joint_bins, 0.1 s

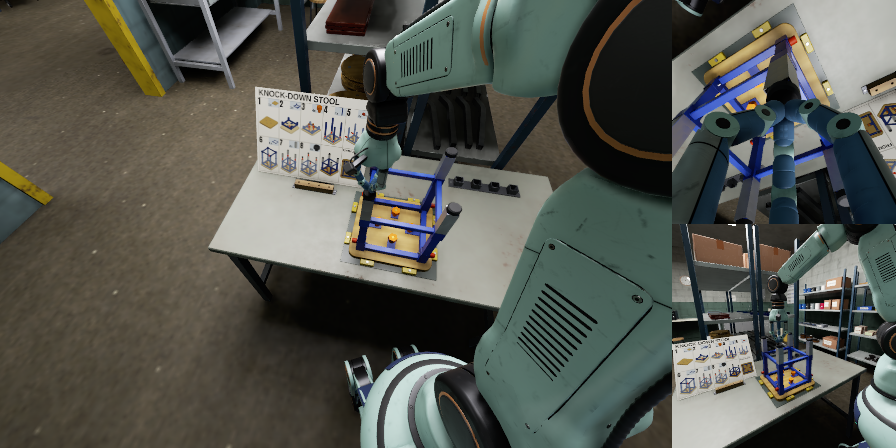R joints -3 8 107 0 57 -3, 420 27 335, 0 1 -100, 100 10 0, 1, tips 0 -7 147, 7 4 148, -9 5 147. Torso joints 267. Base. Camera 42 195 783, 54 -12 -84, -21 -98 0

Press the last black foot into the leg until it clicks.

128 128 128 128 128 128 0 128 131 127 125 126 126 130 127 126 128 128 128 128
